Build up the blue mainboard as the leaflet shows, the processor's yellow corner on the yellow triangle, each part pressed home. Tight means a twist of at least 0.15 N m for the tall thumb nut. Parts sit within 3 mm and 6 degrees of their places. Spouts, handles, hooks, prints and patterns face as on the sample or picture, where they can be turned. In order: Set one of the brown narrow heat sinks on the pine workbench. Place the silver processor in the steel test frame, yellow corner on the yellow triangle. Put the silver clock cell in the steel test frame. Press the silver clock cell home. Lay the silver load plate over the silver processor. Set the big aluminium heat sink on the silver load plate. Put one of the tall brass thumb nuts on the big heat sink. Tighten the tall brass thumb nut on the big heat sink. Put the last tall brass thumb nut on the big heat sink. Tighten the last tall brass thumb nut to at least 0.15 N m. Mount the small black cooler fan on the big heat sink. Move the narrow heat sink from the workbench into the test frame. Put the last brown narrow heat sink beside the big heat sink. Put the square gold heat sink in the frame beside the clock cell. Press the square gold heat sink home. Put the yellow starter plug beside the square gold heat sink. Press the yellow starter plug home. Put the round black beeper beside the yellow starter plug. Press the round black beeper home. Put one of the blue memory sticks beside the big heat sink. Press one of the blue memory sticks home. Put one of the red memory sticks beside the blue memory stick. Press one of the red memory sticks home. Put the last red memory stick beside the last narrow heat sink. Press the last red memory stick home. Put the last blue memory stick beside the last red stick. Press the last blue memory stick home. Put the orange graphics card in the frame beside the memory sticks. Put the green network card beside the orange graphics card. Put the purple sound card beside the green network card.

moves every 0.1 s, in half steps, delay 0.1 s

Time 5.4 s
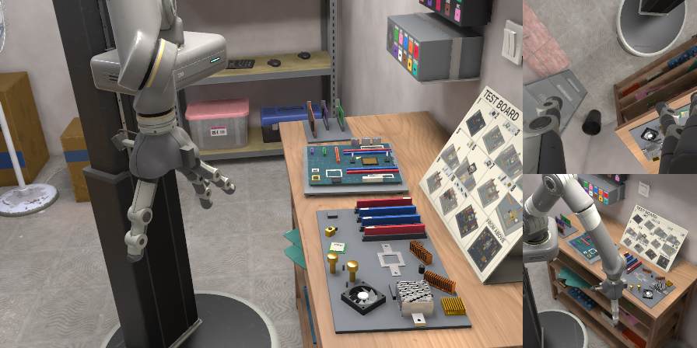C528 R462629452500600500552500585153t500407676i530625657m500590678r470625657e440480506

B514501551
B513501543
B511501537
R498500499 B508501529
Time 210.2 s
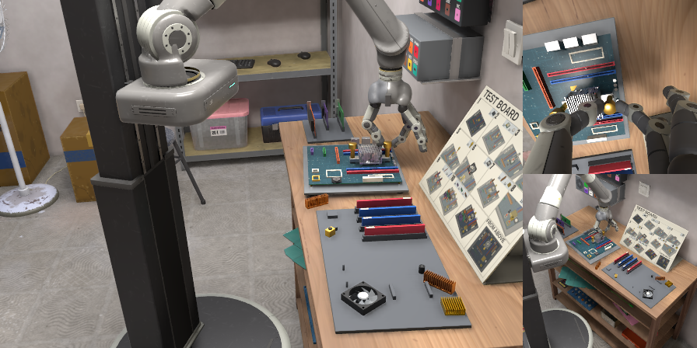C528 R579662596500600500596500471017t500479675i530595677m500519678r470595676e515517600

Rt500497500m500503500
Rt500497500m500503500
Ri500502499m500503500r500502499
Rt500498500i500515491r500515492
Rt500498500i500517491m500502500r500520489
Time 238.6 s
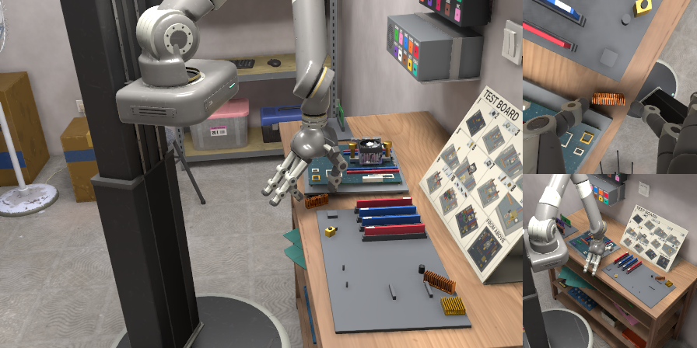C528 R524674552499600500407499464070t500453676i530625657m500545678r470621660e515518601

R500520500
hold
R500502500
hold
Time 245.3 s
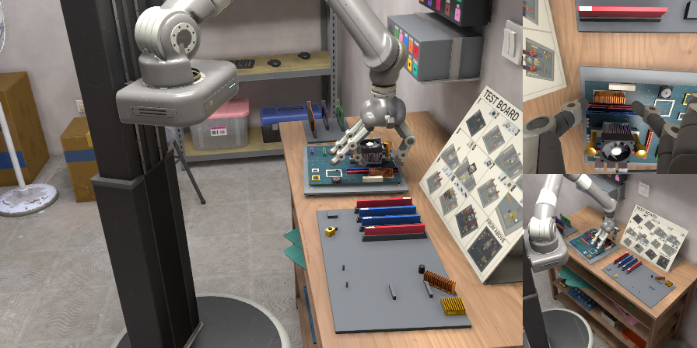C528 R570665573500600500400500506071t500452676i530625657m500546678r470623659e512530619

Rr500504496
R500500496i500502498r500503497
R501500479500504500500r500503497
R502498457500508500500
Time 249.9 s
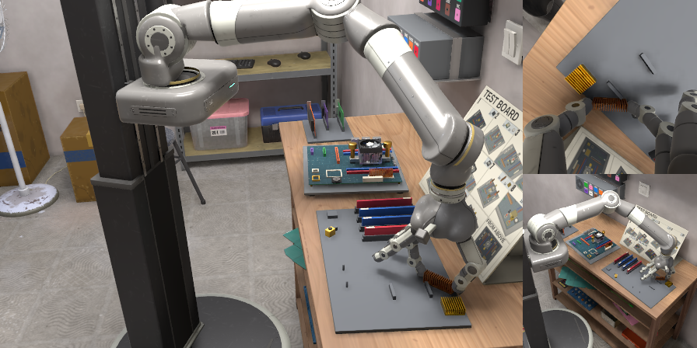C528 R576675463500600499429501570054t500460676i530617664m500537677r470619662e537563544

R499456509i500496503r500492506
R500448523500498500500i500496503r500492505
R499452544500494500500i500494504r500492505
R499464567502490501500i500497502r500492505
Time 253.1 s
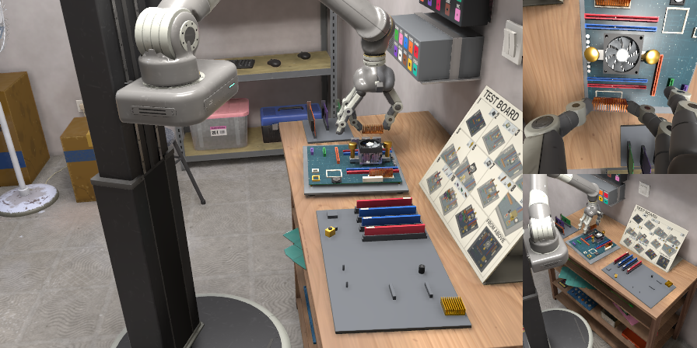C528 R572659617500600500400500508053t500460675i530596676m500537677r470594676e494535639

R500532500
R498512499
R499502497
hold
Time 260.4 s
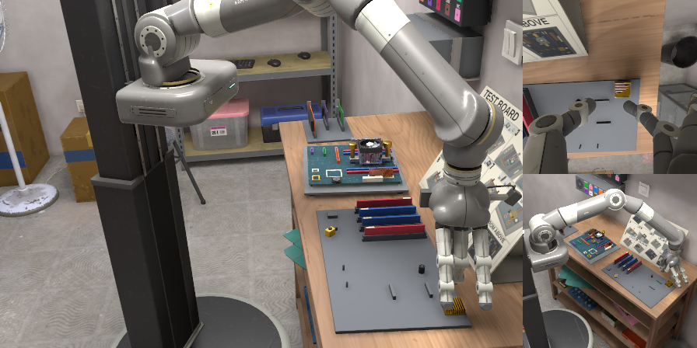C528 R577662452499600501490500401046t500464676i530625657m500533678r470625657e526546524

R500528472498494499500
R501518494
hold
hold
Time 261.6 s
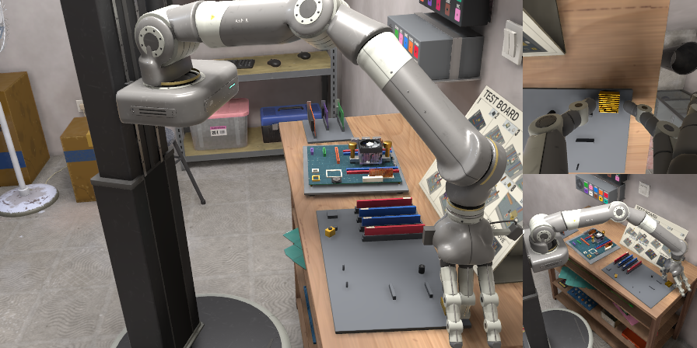C528 R577676446500600500494500400046t500464676i530625657m500533678r470625657e526560516

hold
hold
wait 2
Rt500505500m500496500
Rt500512500m500488500
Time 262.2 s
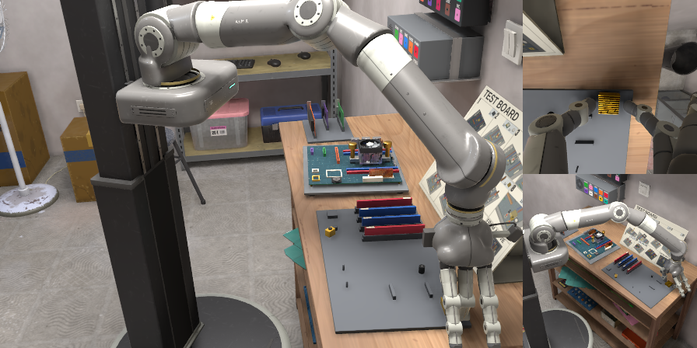C528 R577676446500600500494500400045t500465676i530625657m500533678r470625657e526561516

Rt500504499i500499501m500494499r500499501
Rt500503500i500500499m500498500r500500501
Rt500503499i500499500m500495498r500499501
Rt500509498i500497503m500487497r500495504
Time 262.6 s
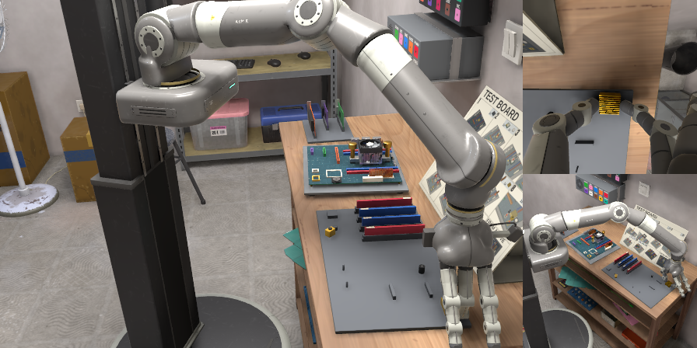C528 R577676446500600500494500400034t500470676i530624658m500527678r470625657e526561516

Rt500513496i500493505m500481494r500492507
Rt500513496i500492506m500481494r500492507
R500496500t500514496i500490508r500494505
R500480500i500494505r500494504
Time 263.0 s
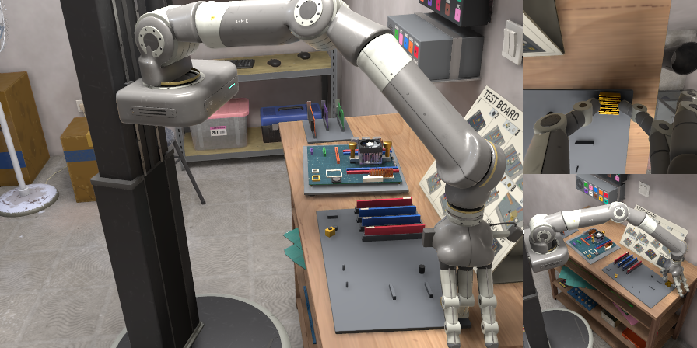C528 R577676446500600500494500400030t500472676i530614666m500525678r470615665e526561516

R499464502t500513496i500497502r500495504
R495454516i500498501m500481494r500497502
R489450533
R482460557i500496502
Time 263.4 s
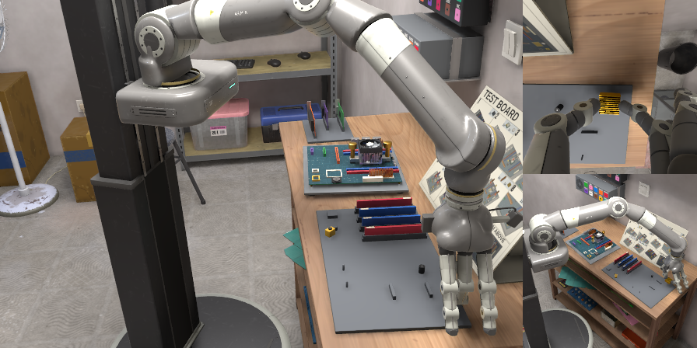C528 R577668449500600500494500400030t500472676i530608670m500525678r470608670e526554518

R477474577i500495503r500499501
R476488591
R475496597i500495503
R473500600
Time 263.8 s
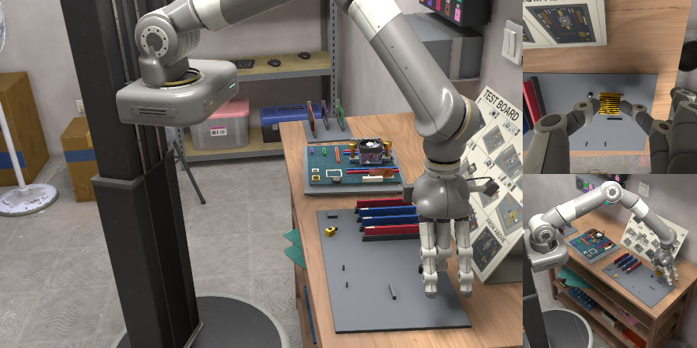C528 R572663466501600500494500400030t500472676i530604673m500525678r470607671e526538530

R471500599
R471500599
R474500598
R474500598
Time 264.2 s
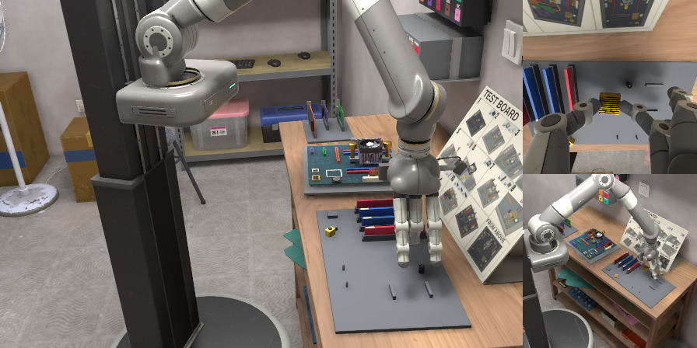C528 R565663488501600500494500400030t500472676i530601674m500525678r470606672e525526544

R471500599e489466561
R471500599
R474500598
R474500598
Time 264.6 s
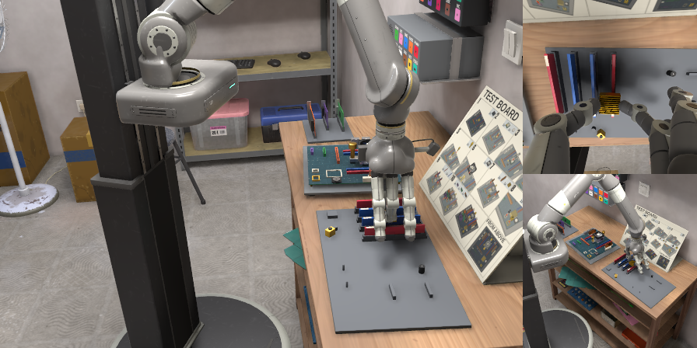C528 R558663514500600500494500400030t500472676i530601674m500525678r470606672e521515560

R472500597
R471500599
R473500600
R473500600
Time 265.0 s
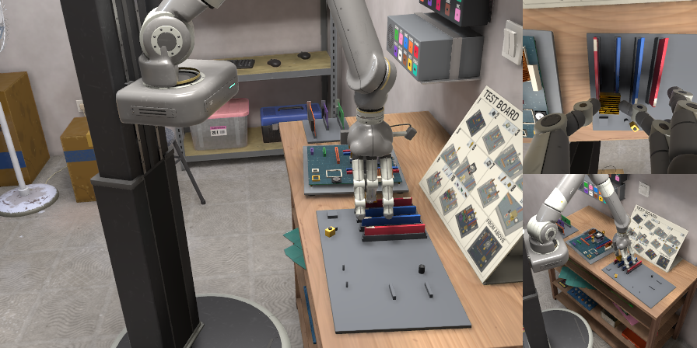C528 R553663533500600500494500400030t500472676i530601674m500525678r470606672e517511569

R471500599
R471500599
R474502598
R474502598
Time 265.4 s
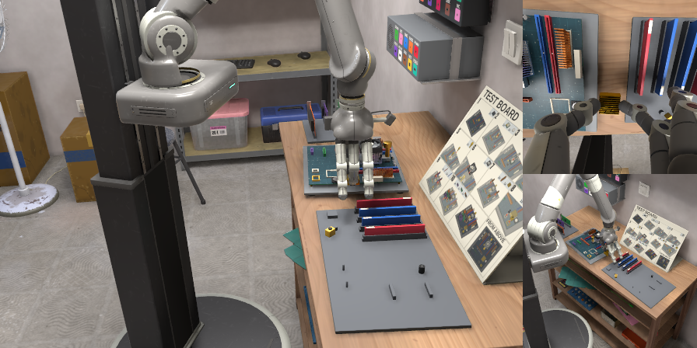C528 R546664558500600500494500400030t500472676i530601674m500525678r470606672e510506585

R474502594
R474506587
R478512575
R487522548
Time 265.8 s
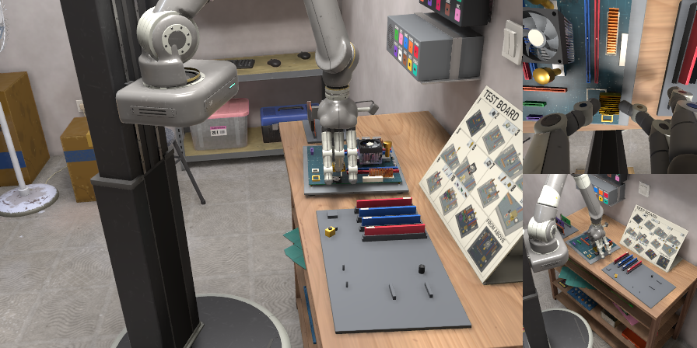C528 R541665576500600500494500400030t500472676i530601674m500525678r470606672e506505594

R495528520
R500520504
hold
R498498499
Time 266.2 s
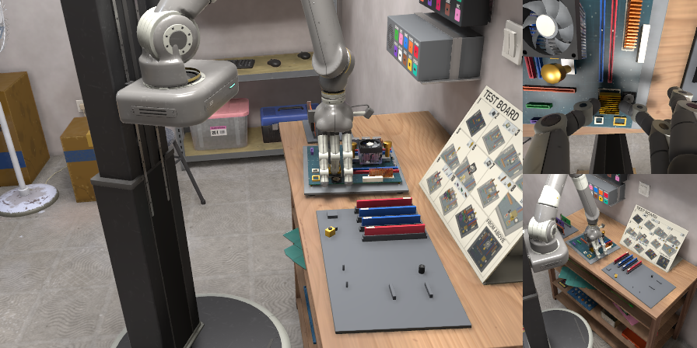C528 R540669580500600500494500400030t500472676i530601674m500525678r470606672e508508597

hold
R500502500
R501508503
R501514503
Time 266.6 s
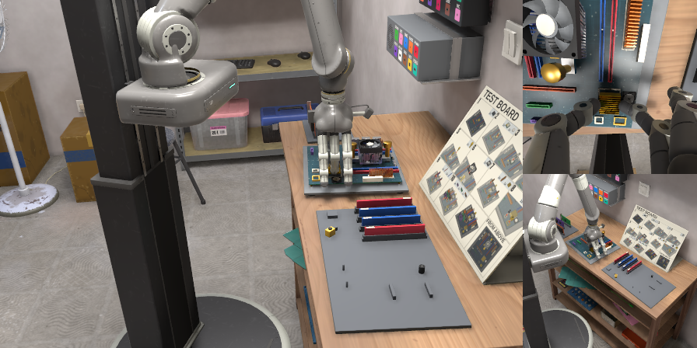C528 R540670580500600500494500400030t500472676i530601674m500525678r470606672e508508596

R500510500
R500504500
hold
hold
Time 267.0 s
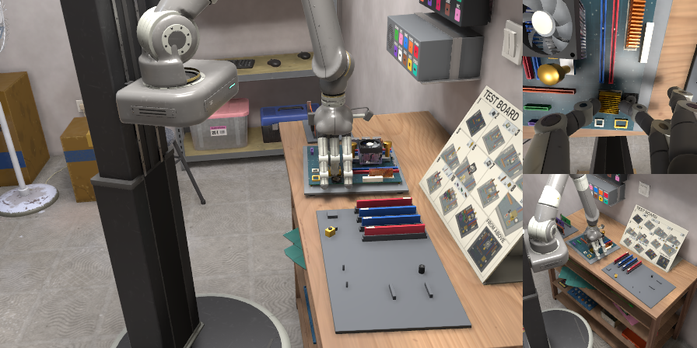C528 R540671581500600500494500400029t500472676i530601674m500524678r470606672e509509596

Rt500506498m500490497
Rt500499500m500499500r500501500
Rt500498500m500501500
Rt500497500m500502500
Rt500496500m500503500r500500501
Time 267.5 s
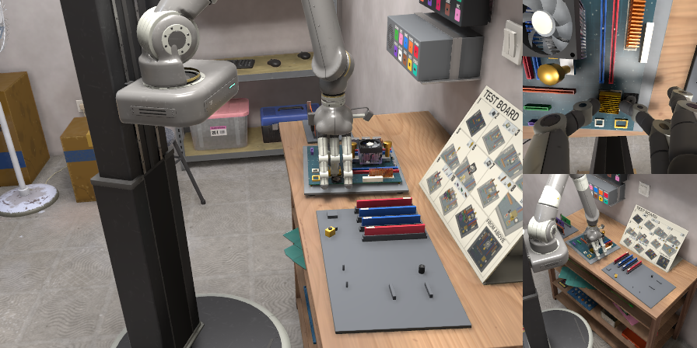C528 R540671581500600500494500400033t500471676i530601674m500526678r470606672e510509596

Rt500493500i500507496m500507500r500505497
Ri500513491m500507500r500511492
Rt500497500i500518488m500507500r500513490
Rt500499500i500516488m500507500r500509494
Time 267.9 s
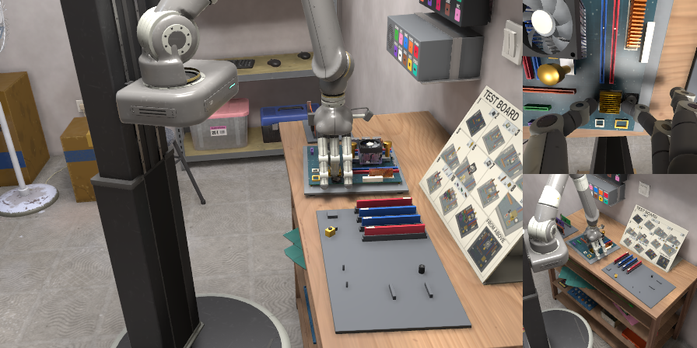C528 R540671581500600500494500400042t500465676i530609669m500530678r470611668e510509596

Ri500511491m500507500r500505496
R501494498i500505495r500510491
R501482498i500505496m500503501
R500478493498500499500i500503497m500498501r500507494
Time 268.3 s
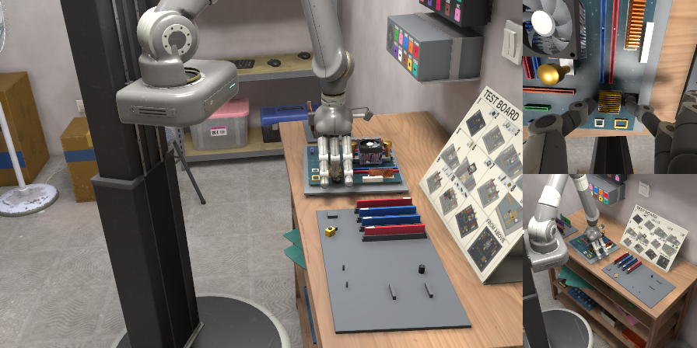C528 R540671581500600500494500400049t500464676i530619662m500536678r470618663e509509596

R497486482496500500500
R497494475493500500500i500505496m500496500
R500496469490500501500i500505496
R499500474490500501500i500508493
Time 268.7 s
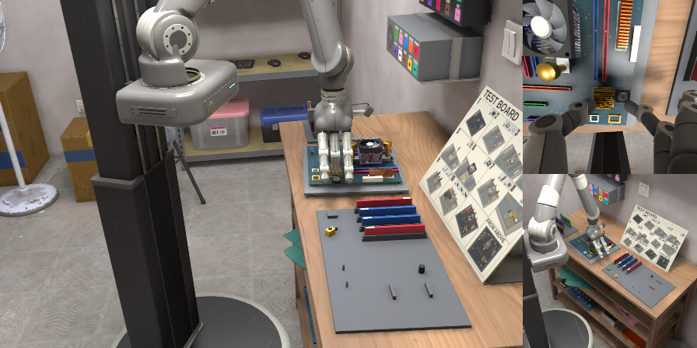C528 R539667577500600497494497400047t500464676i530619662m500535678r470625657e506507598

R499506478493500500500i500504496
R500510484496500500500
R500514493
R499522497
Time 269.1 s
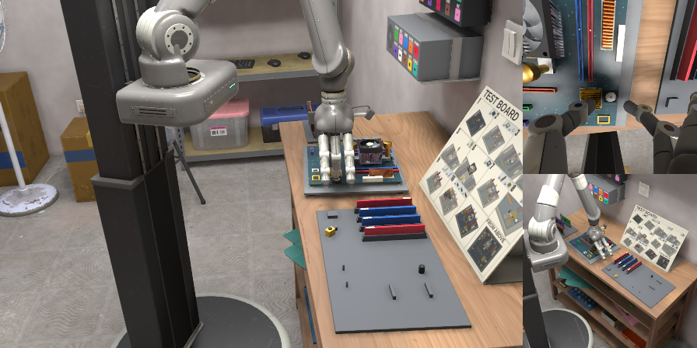C528 R539668572500600492494492400047t500464676i530624657m500534678r470625657e507508599

R499532497
R499538495
R500544493t500498503
R500546493t500497504
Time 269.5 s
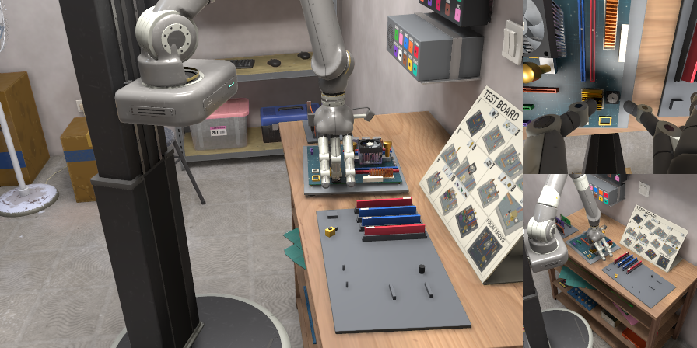C528 R539669573501600495494495400044t500467673i530625657m500534678r470625657e509508596

R499544490t500495505
R499534490t500494506
R499520490t500493506
R498506492t500494506
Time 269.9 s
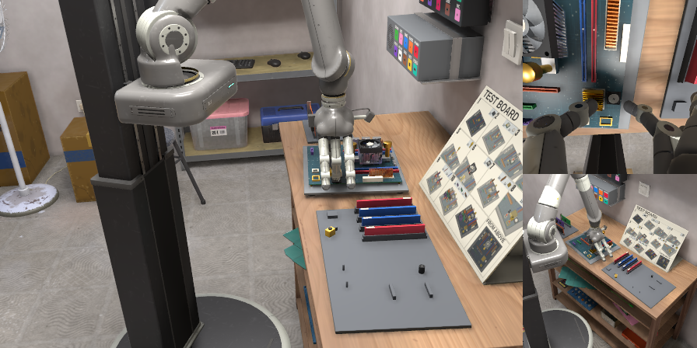C528 R539669573500600498494498400043t500467673i530625657m500534678r470625657e510508593

R499494495t500494505
R498486499t500496503
R499478502t500498501
R499476502t500503498
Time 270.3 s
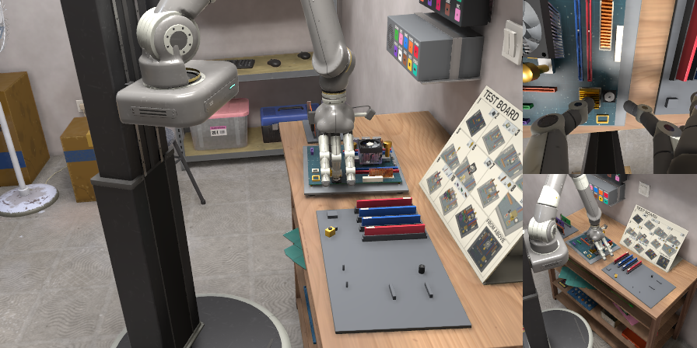C528 R539667572500600493494493400050t500461679i530625657m500534678r470625657e506507598

R500482500497500501500t500504497
R500490500t500503497
hold
hold
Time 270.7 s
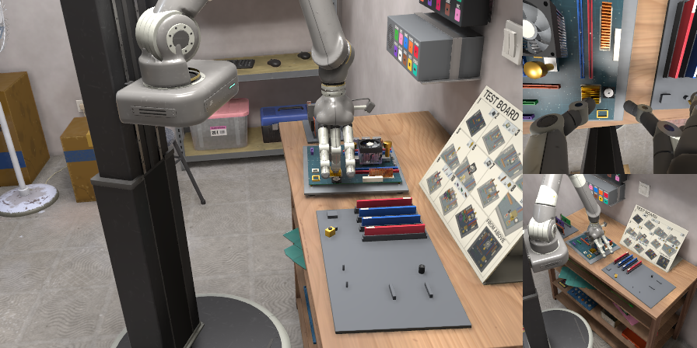C528 R539663572500600491494491401047t500464677i530625657m500534678r470625657e502505602

R501500498
hold
R498500492500508500500t500509500m500491500
R497500482500520500500t500502499i500500501m500497499
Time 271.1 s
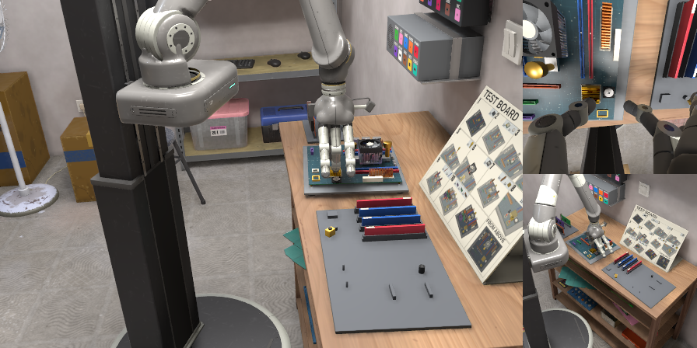C528 R539663572500600491494491401046t500464676i530625657m500534678r470625657e502505602

R495500466501538498500t500507499i500496504m500491498r500496503
R491500453503554499500t500505500i500499500m500495500r500500499
R488500442503564499500t500504500m500496500r500501499e520512491
R489498437503570499500t500504500m500497501
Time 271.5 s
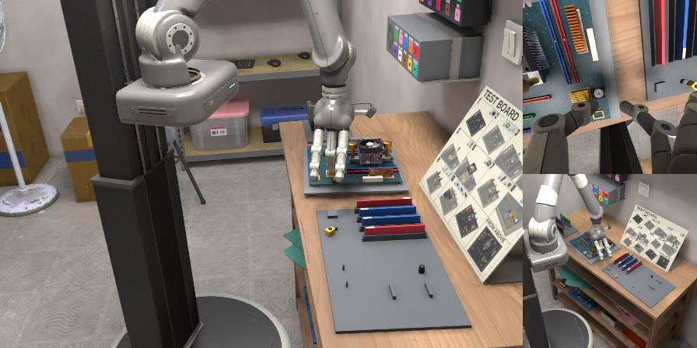C528 R538663565498600493466492406032t500470675i530623659m500525677r470622659e504506600

R489498440503572499500t500502500m500497500r500501500
R488500439501572498500t500506498i500502498m500490497r500495504
R489500437501570498500t500501500i500505495m500498500r500499501
R489498437501570498500t500506499i500503497m500492498r500497503
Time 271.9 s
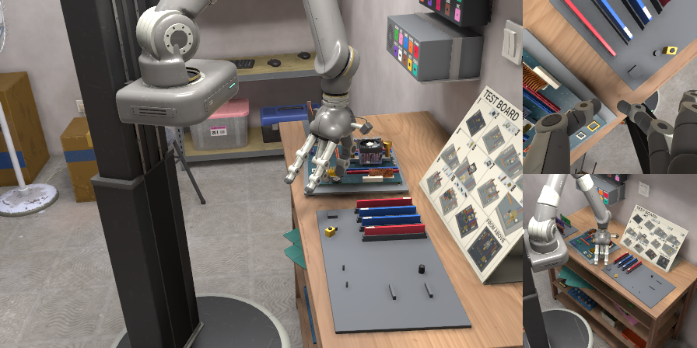C528 R535662552496600497422495438024t500474675i530619662m500521677r470624657e509509597

R489498437499570497500t500500501i500506494m500505502r500503498
R488500439499570497500m500504501
R487500441499570497500
R489500440499570497500
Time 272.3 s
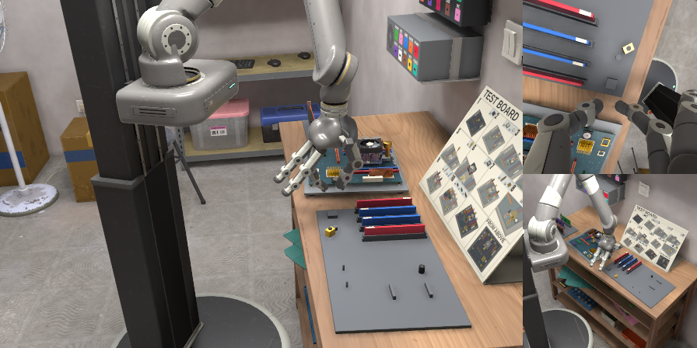C528 R532662536497600500400497496022t500476675i530619662m500521678r470623658e516514591

R489500437499572497500
R489500437499570497500
R489504440499568497500r500502498
R489508444499566497500
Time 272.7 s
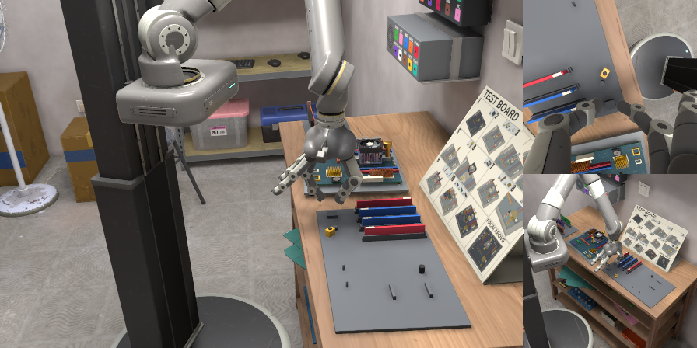C528 R530662524499600501410499543023t500476676i530619662m500522678r470623658e520518588

R492514455498552499500
R495522474498530499500
R497522489498512499500
hold
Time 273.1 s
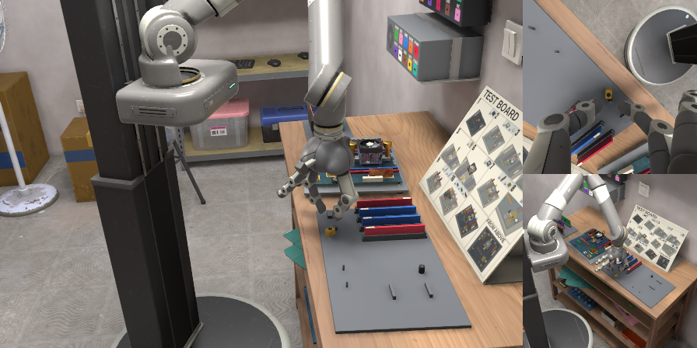C528 R529665514500600500434500575023t500476676i530619662m500522678r470623659e526525583

hold
R500498500500500500500
R500500500
hold
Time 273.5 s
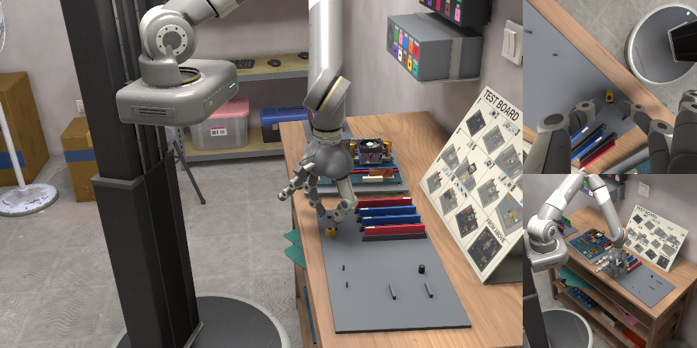C528 R528667514500600500435500576023t500476676i530619662m500522678r470623659e527526583

R500508500
R500520500500502500500
R500532500
R498540499
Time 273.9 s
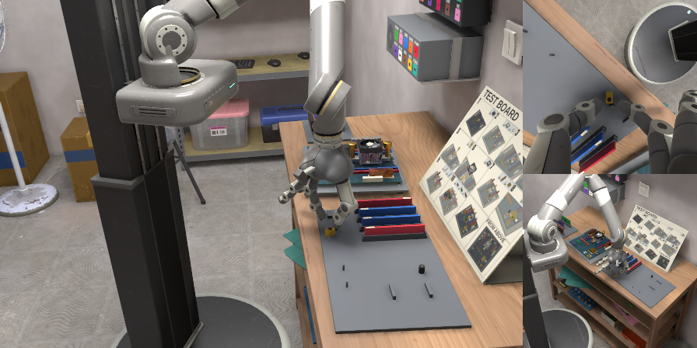C528 R528670514500600500435500576023t500476676i530619662m500522678r470623659e528528582

R500536500
R500524500
R500512500
R500504500
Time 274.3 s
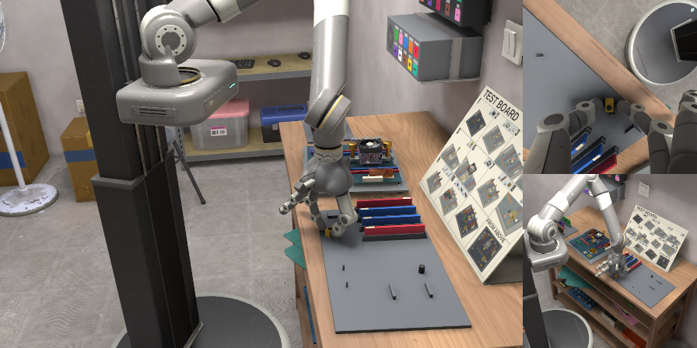C528 R528677514500600500435500576023t500476676i530619662m500522678r470623659e531534580

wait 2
Rt500504500m500496500r500502498
hold
Rt500505500m500496500
Rt500504500m500496500
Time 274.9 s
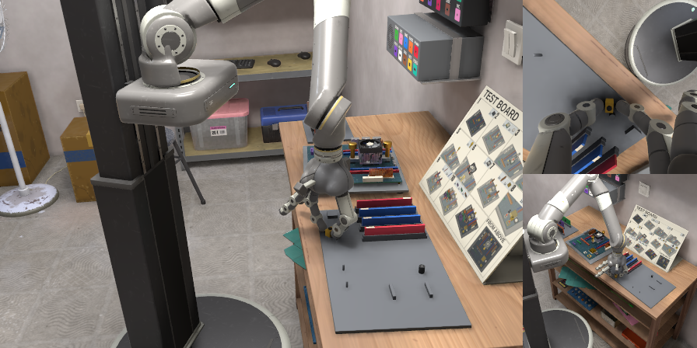C528 R528677514500600500435500576018t500478676i530619662m500520678r470622659e531534580

Rt500504500m500496500
Rt500504500m500496500
Rt500501500m500499500
Rt500508496i500504497m500487494r500501499
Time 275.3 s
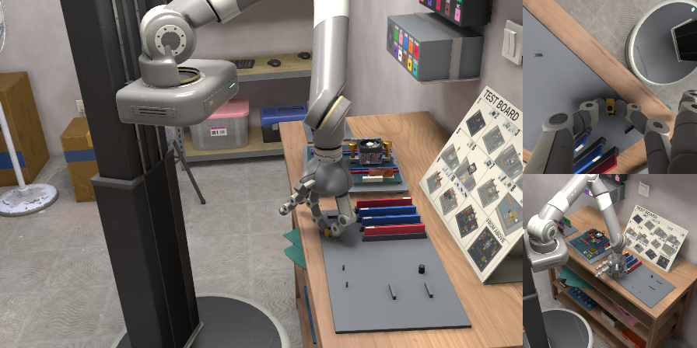C528 R528677514500600500435500576011t500482676i530619662m500517678r470622659e531534580

Rt500516492i500501500m500474487r500497502
Rt500522489i500496503m500466481r500493505
R500490500i500491507m500467482r500492506
R500474500i500492506r500495504
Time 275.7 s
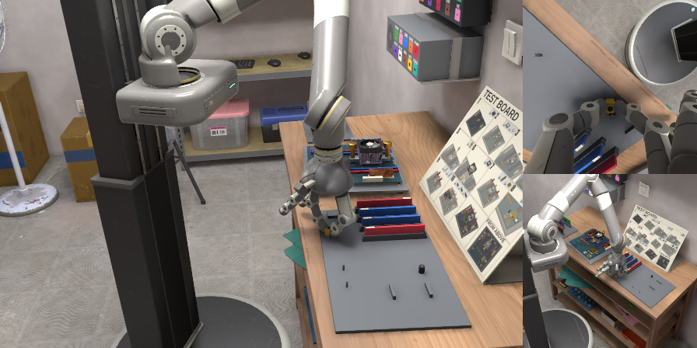C528 R528676514500600500435500576008t500484674i530614666m500515677r470611668e531534580

R498464515500494500500i500495503r500498501
R498468543500484500500t500520491i500498501
R498476569500476500500r500499500
R498482585500470500500i500503498r500495503
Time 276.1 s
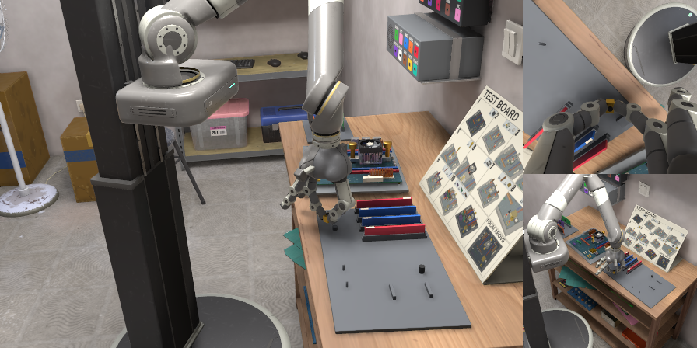C528 R528670520500600500429500571008t500484674i530604672m500515677r470608670e527528584

R497488591500464500500r500493504
R496490596500462500500
R497490598500464500500
R496490600499464502500i500503498r500496502e447474566
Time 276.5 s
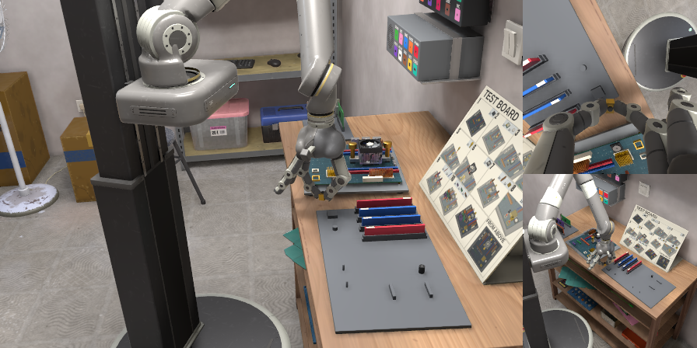C528 R527667541501600500413501549008t500484674i530605672m500515677r470602673e517519598

R496492600501462503500e446478563
R498492597502464501500e446478551
R498494590500466500500r500497501
R496500584500468500500
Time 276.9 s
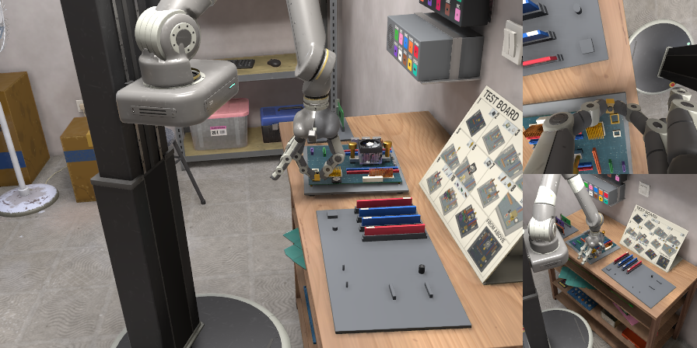C528 R527665565500600499402500519008t500484674i530605672m500515677r470599675e502513614

R497512563503476499500
R501524533503488499500r500497501
R501524510
hold
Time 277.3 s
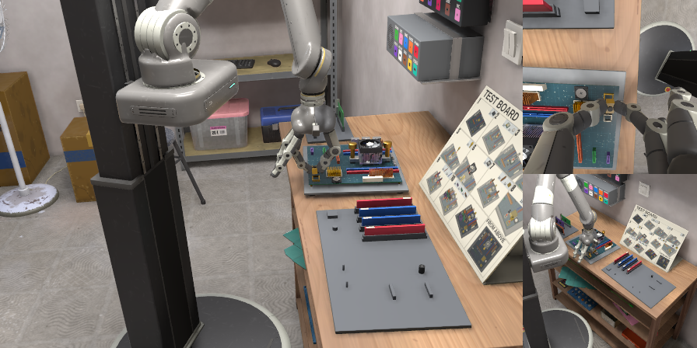C528 R526668575500600500400500507008t500484674i530605672m500515677r470596676e500513618

R498502499500500500500
hold
hold
R504506498501502503500
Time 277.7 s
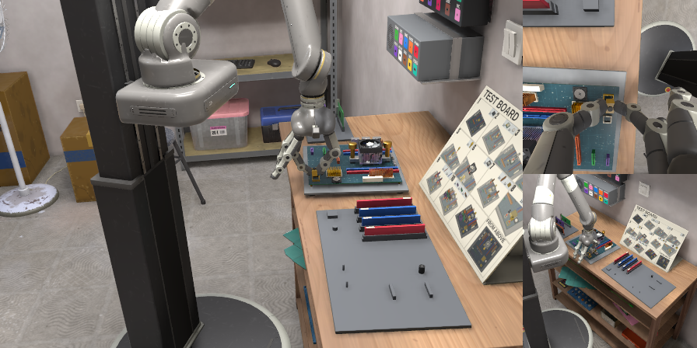C528 R526669575500600500400500507008t500484674i530605672m500515677r470595676e501515618

R505512496502504504500
R505514496
R503512499
R499508502
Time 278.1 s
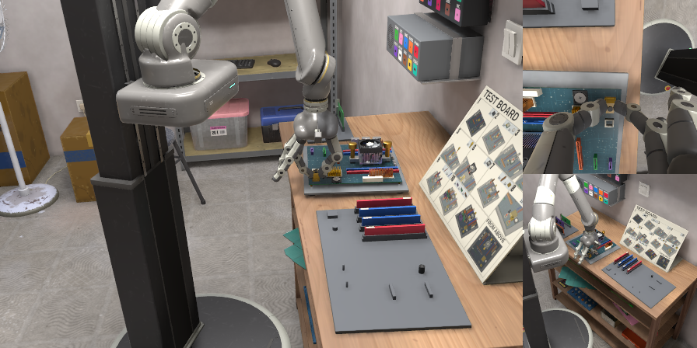C528 R527672574498600501400498509007t500484674i530605672m500515677r470595676e503517617

hold
hold
R500500500
hold
